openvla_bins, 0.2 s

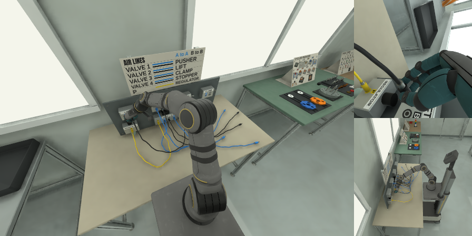R -269 9 711, -19 30 93, -92 28 -28, 8, tips 12 27 104, 22 48 106, 5 48 105. Base. Camera 759, 0 -69 -72

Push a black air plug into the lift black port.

127 127 134 117 132 125 0 128 128 128 128 128 128 128 128 128 128 128 128
